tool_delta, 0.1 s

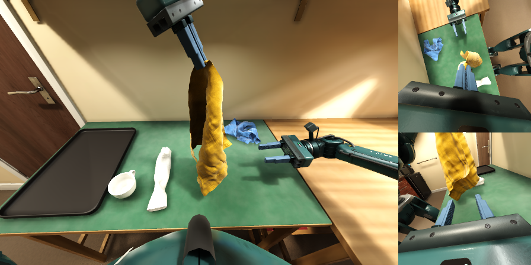R 231 361 319, -99 14 0, 0 1 100, 50. L 2 68 310, 46 89 1, -42 23 -88, 2. Base. Head 0 40. Camera 1310, 0 64 77, 100 0 0

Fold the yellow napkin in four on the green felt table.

R500500500 L498500498500500489499
